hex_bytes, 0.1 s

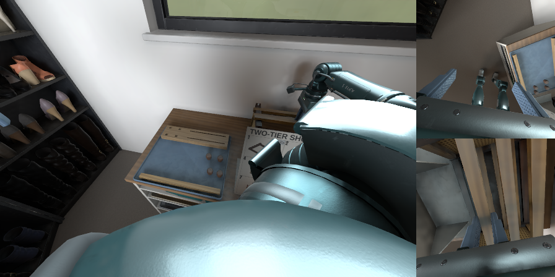R 404 402 480, -2 100 -6, 22 7 97, 21. L -458 176 177, 0 100 0, 74 0 67, 110. Base. Head -42 47. Camera 612, 0 73 68, 100 0 0

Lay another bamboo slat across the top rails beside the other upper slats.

7FD80481E873802800FFF800800800800800800000800800800800800
